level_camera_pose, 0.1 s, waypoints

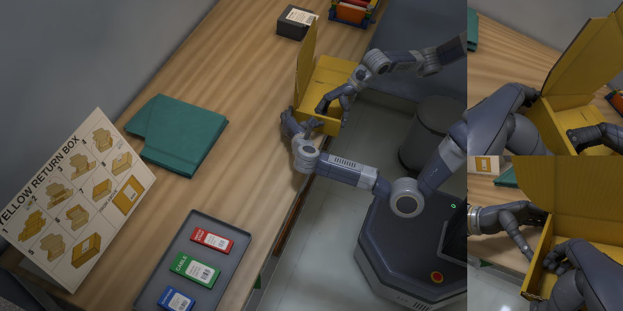R 314 1161 1029, -9 78 -61, -91 18 37, 56, tips 12 9 124, 18 80 125, 4 81 125, -13 77 121, -27 79 109. L 227 1150 1047, 56 34 76, 82 -5 -58, 96, tips 14 14 122, 21 -107 124, 4 -106 126, -12 -107 121, -28 -104 102. Base. Camera 2008, -1 79 61, 100 1 0
R578790507491578439409518537056t500500500i500500500m500500500r500500500l500500500 L557788512556534576582495442096t500500500i500500500m500500500r500500500l500500500 B500500500

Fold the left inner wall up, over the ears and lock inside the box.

R578790506491577437408518536053t503504500i503503500m500499500 L558788513555534576582495443096t505498501i500501500m501501500
